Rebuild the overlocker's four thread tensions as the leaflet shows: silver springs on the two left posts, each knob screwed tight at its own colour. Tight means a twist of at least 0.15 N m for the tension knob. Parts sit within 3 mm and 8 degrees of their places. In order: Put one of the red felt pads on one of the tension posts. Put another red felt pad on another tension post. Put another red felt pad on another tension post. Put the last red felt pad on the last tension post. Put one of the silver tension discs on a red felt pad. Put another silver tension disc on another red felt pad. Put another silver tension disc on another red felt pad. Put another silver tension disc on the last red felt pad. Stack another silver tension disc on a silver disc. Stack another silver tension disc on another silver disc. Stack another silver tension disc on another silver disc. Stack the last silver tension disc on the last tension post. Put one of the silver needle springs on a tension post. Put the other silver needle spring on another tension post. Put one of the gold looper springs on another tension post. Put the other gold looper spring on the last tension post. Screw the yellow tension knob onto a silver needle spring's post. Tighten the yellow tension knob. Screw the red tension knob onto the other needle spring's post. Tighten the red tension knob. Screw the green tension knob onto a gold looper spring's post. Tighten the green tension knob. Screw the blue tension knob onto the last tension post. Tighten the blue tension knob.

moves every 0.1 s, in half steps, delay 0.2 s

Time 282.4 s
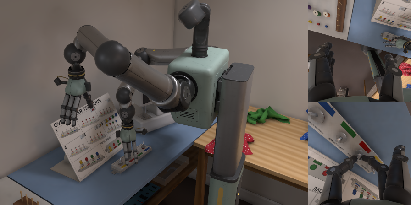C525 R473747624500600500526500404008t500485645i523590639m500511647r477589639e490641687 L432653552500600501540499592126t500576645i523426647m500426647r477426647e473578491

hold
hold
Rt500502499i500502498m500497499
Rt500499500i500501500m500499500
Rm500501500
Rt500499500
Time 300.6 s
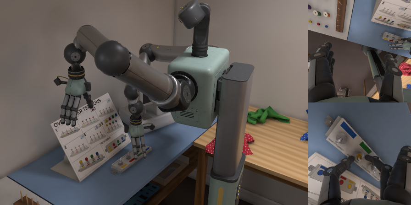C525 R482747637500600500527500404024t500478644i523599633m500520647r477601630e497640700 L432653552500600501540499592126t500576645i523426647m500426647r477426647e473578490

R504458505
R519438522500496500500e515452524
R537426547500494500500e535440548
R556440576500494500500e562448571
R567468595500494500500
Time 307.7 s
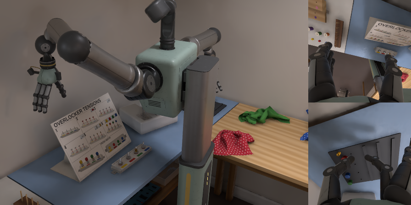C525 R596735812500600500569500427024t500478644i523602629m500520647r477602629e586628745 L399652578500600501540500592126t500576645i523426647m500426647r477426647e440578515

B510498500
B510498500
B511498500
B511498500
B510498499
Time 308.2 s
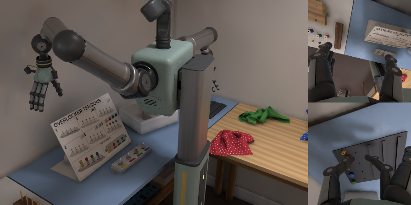C525 R591735816500600500569500427024t500478644i523602629m500520647r477602629e580628749 L394652581500600501540499592126t500576645i523426647m500426647r477426647e434578519

B509498499
B510498500
B510498500
B509498500
B508498500
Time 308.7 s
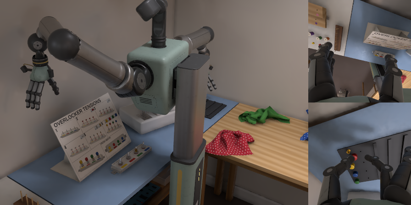C525 R587735818500600500568500427024t500478644i523602629m500520647r477602629e577628751 L390652584500600501540500591126t500576645i523426647m500426647r477426647e431578521

B508498500
B508498500
B507499500
B506499500
B505499500
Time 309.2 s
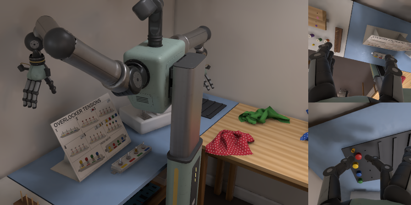C525 R583735821500600500568500427024t500478644i523602629m500520647r477602629e573628754 L387652587500600501540500591126t500576645i523426647m500426647r477426647e427578524

B504499500
B503499500
B503499500
hold
hold
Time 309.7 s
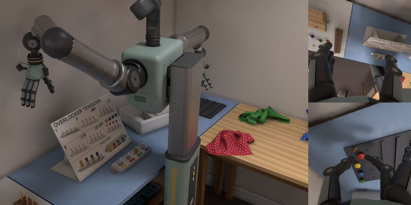C525 R581735823500600500568500427024t500478644i523602629m500520647r477602629e571628756 L385652588500600501540499591126t500576645i523426647m500426647r477426647e425578526

hold
hold
hold
hold
hold
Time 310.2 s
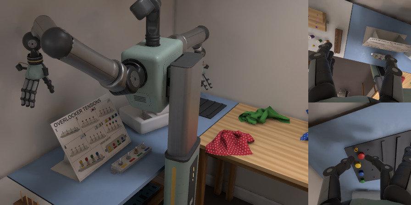C525 R581735823500600500568500427024t500478644i523602629m500520647r477602629e571628756 L384652588500600501540499591126t500576645i523426647m500426647r477426647e424578526

hold
hold
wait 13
R496510500e488500508 Le496492500
R490526502500498500500
R485540505
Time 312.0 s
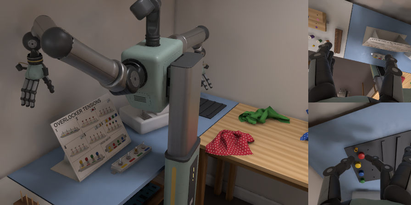C525 R581736823500600500568500427024t500478644i523602629m500520647r477602629e571628756 L384652589500600501540500591126t500576645i523426647m500426647r477426647e424578526

R485546505502498499500
R490536502
R497520499
R501508497
hold
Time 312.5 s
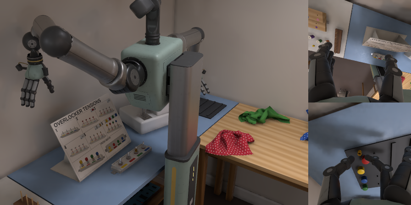C525 R577746824500600500570500428024t500478644i523602629m500520647r477602629e565631760 L384652589500600501540500591126t500576645i523426647m500426647r477426647e424577526

hold
hold
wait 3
R500506496500492500500
R500516496500486500500
R500520496500484500500
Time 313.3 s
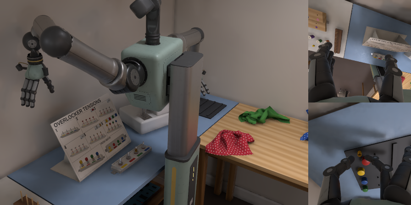C525 R577747824500600500569500428024t500478644i523602629m500520647r477602629e564632760 L384652589500600501540500591126t500576645i523426647m500426647r477426647e424577526

R500518496500486500500
R501512497500490500500
R501506497
R501502497
hold
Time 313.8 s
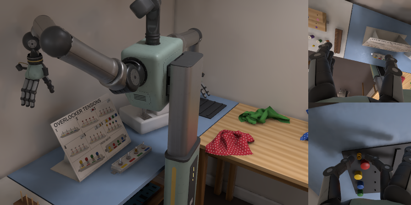C525 R577752824500600500578500437024t500478644i523602629m500520647r477602629e561633761 L384652589500600501540500591126t500576645i523426647m500426647r477426647e424577526

R501498497
hold
Rt500501501m500497500
Rt500504501m500494500
hold
Rt500505500m500494500
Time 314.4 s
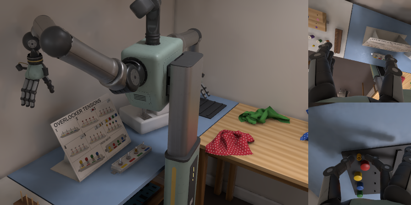C525 R577753824500600500578500437021t500479645i523602629m500518647r477602629e561634762 L384652589500600501540499591126t500576645i523426647m500426647r477426647e424577526

Rt500506500m500494500
Rt500506500m500494500
Rt500506500m500494500
Rt500502499m500495498
R501496497t500503498i500496504m500492496r500495504
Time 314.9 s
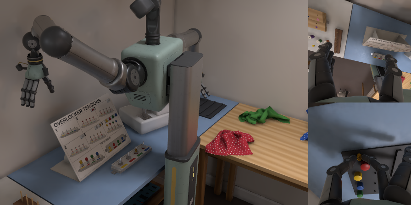C525 R577753824500600500578500437010t500485646i523602629m500512648r477602629e561634762 L384652589500600501540499591126t500576645i523426647m500426647r477426647e424577526

R501494497i500494505r500494505
R501488497t500504498m500494497r500494505
R501474497i500495504r500494505
R501460497i500494504r500493505
R501444497i500494504
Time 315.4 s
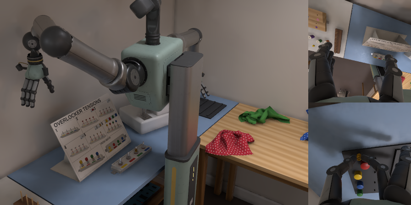C525 R577751824500600500578500437009t500484645i523597634m500511647r477596634e562633761 L384652589500600501540500591126t500576645i523426647m500426647r477426647e424577526

R500434496
R501444497i500496502r500497502
R501464497
R499482498
hold
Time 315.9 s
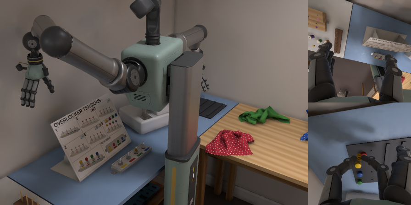C525 R577737824500600500578500438009t500485645i523589639m500511647r477589639e568627757 L384652588500600501540500591126t500576645i523426647m500426647r477426647e424577526

hold
hold
B499500500
B493502500
B482504500
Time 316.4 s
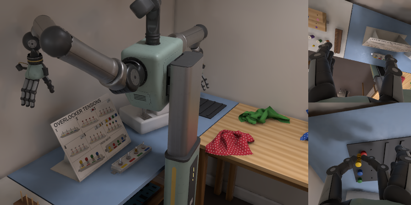C525 R577736824500600500578500438009t500485645i523588639m500511647r477589640e568627757 L384652589500600501540500591126t500576645i523426647m500426647r477426647e424577526

B469507500
B457510500
B448512500
B442513500
B440513500
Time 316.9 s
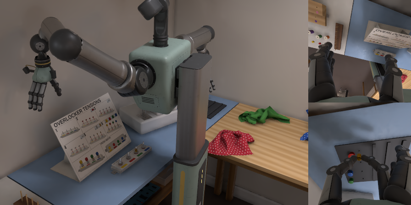C525 R590736814500600500578500438009t500485645i523588639m500511647r477589640e579626749 L397652579500600501540500591126t500576645i523426647m500426647r477426647e434578517

B441513500
B445512501
B451511501
B461509500
B471507499
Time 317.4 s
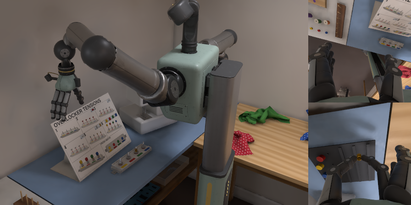C525 R616736795500600500578500438009t500485645i523588639m500511647r477589640e605627730 L424652559500600501540500592126t500576645i523426647m500426647r477426647e460577499

B484504500
hold
hold
hold
hold
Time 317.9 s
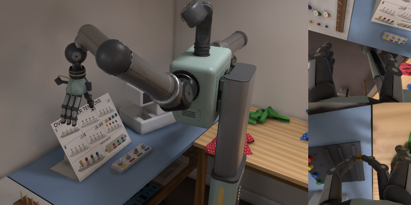C525 R625736788500600500578500438009t500485645i523588639m500511647r477589640e615627722 L432652552499600501540499592126t500576645i523426647m500426647r477426647e471577490

hold
hold
hold
hold
hold
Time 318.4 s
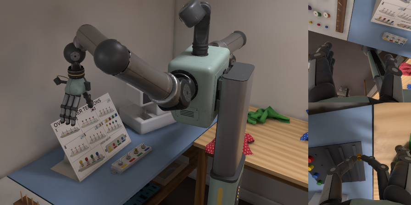C525 R625736788500600500578500438009t500485645i523588639m500511647r477589640e616627722 L432652553499600501540499592126t500576645i523426647m500426647r477426647e471577490

R491488489
R480478474
R459480448
R434484427
R419486418e548484456
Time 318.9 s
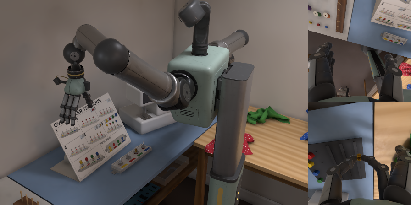C525 R621734785500600500578500438009t500485645i523588639m500511647r477589640e618625720 L432652553500600501540500592126t500576645i523426647m500426647r477426647e471577490

R413490414
R410492413
R412492412
R414492411e515502484
R416492411e509508491
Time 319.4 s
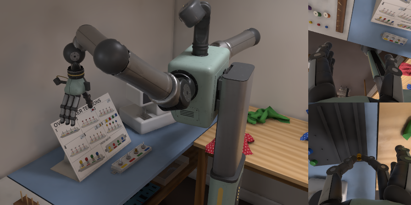C525 R598731762501600501578500438008t500485645i523588639m500511647r477589640e630620709 L432652553500600501540500592126t500576645i523426647m500426647r477426647e471577491

R414492411e497508503
R415492413e492510510
R414494411
R414496411
R415498413
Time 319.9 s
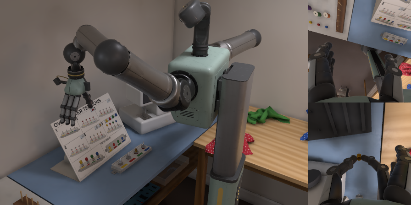C525 R574729738501600501578500438008t500485645i523588639m500511647r477589640e631621708 L432652553500600501540499592126t500576645i523426647m500426647r477426647e471578491

R413500414498498501500
R412498417
R410498418
R407500419
R407500421
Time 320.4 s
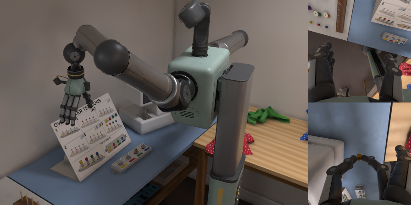C525 R550729715500600500579500438008t500485645i523588639m500511647r477589640e618625720 L432652553500600501540500592126t500576645i523426647m500426647r477426647e471578491

R407498419e361538552
R408498417e347532540
R412498412e341526526
R419498407498500501500e335510508
R423498403e322482490
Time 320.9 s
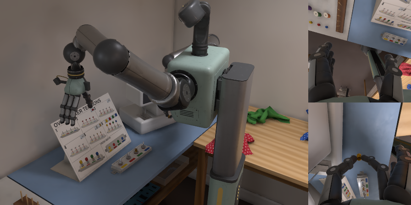C525 R524729693501600500579500439008t500485645i523588639m500511647r477589640e583635735 L432652553500600501540500592126t500576645i523426647m500426647r477426647e471577490

R427498401e316462471
R429500400e322454451
R431506404e343474439
R436510412
R446516419
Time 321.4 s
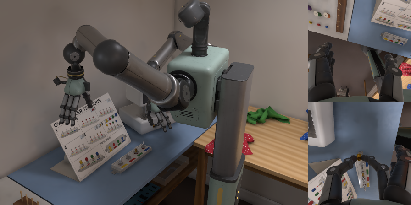C525 R503730667500600500579500439008t500485645i523588639m500511647r477589640e534630730 L431653553500600501540500592126t500576645i523426647m500426647r477426647e471578490

R459522437
R472528458
R486528478
R498522495
R503512501
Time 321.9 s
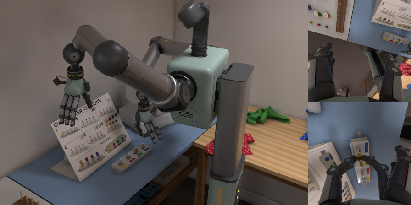C525 R491736650501600500579499439008t500485645i523588639m500511647r477589640e510634715 L431653552500600501540499592126t500576645i523426647m500426647r477426647e472578490

hold
hold
hold
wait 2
R503498503
hold
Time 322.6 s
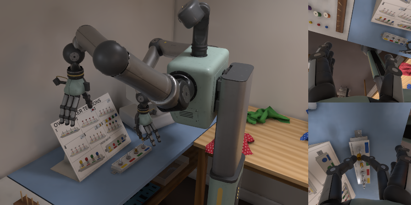C525 R491738650500600500579500439008t500485645i523588639m500511647r477589640e509636714 L431653552500600501540499592126t500576645i523426647m500426647r477426647e472578490

hold
R503500501
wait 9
R504502498
R505506498
R504508498
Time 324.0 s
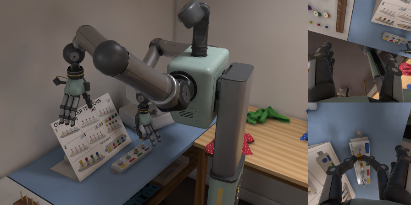C525 R491738650500600500579500439008t500485645i523588639m500511647r477589640e509636714 L431652552500600501540499592126t500576645i523426647m500426647r477426647e472578490

R502506499
R503504501t500505498m500495498
R503504501
R503504501
R503506501
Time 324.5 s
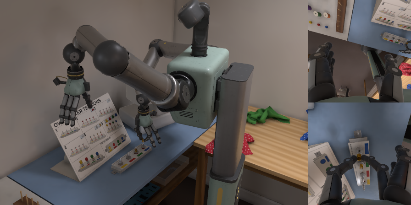C525 R491740650500600500579500439008t500485645i523588639m500511647r477589640e509637713 L431653552500600501540499592126t500576645i523426647m500426647r477426647e472578490

R503508501
R502510499
R502508499
R503508501
R503510501
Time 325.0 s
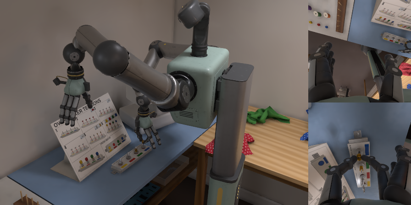C525 R491743649500600500579500439008t500485645i523588639m500511647r477589640e509639713 L431652553500600501540499592126t500576645i523426647m500426647r477426647e472578490

R503510501
R503508501
R502508499
R502510499
R503508501
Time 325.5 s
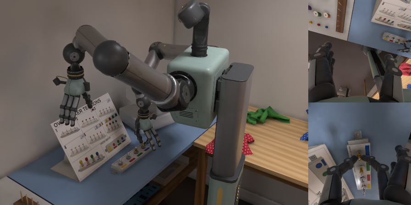C525 R491746650500600500579500439008t500485645i523588639m500511647r477589640e509641713 L431652553500600501540499592126t500576645i523426647m500426647r477426647e472578490

R503506501
hold
hold
hold
hold
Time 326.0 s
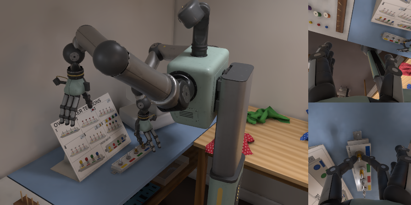C525 R491747649500600500579500439008t500485645i523588639m500511647r477589640e509642713 L431652552500600501540499592126t500576645i523426647m500426647r477426647e472578490

Rt500502499m500497499
Rt500501500m500499500
Rt500499500m500501500
Rt500499500
Rt500498500m500501500
R503498501m500501500
Rt500495500i500501499m500505500r500501499
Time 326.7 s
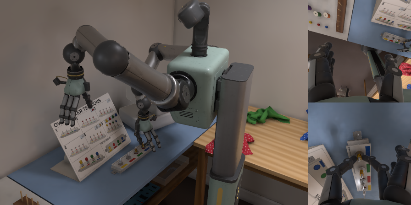C525 R491747650500600500579500439011t500484645i523588639m500513647r477589640e509642713 L431653552500600501540499592126t500576645i523426647m500426647r477426647e472578490

Rt500492500i500507495m500509500r500507495
Rt500489500i500511493m500512500r500510493
Rt500491500i500510493m500510500r500510492
Rt500495500i500507495r500508494
Ri500504497r500505496
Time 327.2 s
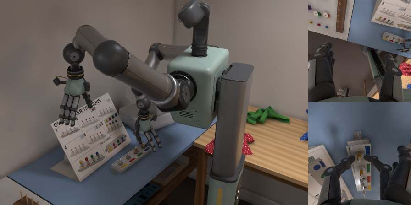C525 R491747650500600500579500439029t500476645i523597634m500522647r477596635e509642713 L431652552500600501540499592126t500576645i523426647m500426647r477426647e472578490

Rt500499500i500503498
Rr500501499
hold
hold
R503488501r500502498
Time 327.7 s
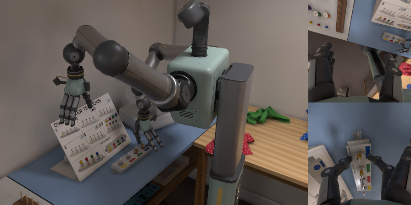C525 R491747650500600500579500439037t500472645i523602629m500526647r477601631e509642713 L431652552500600501540499592126t500576645i523426647m500426647r477426647e472578490

R503470501e497476499
R509446511e507456510
R521426528
R540428554
R558454581 L505496502
R571476600502498499500
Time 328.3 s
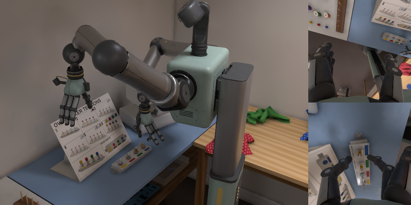C525 R493736652500600500579500439037t500472645i523602630m500527647r477601631e512634716 L431653552500600501540499592126t500576645i523426647m500426647r477426647e471577490

R573490603
R575496602500500500500e655492553
R576498600e664494538
R579498598
R585498591
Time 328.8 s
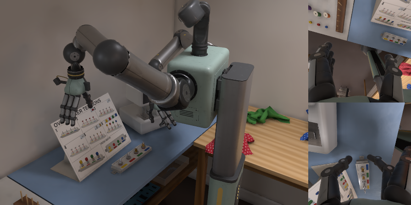C525 R513729681500600500579500439037t500472645i523602630m500527647r477601631e557628736 L432652553500600501540499592126t500576645i523426647m500426647r477426647e471577490

R591500586502500499500
R598500581
R600500576
R598500572e638506436
R598500577e613486434
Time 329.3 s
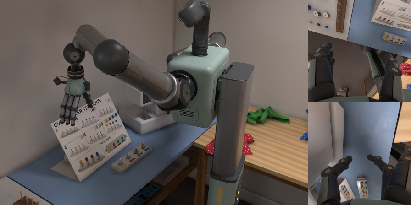C525 R537729705500600499579500439037t500472645i523602630m500527647r477601631e604633728 L432652553500600501540499592126t500576645i523426647m500426647r477426647e471577490

R595498584e588474438
R580498591e556468453
R567498601e533476470
R556498609
R545500614
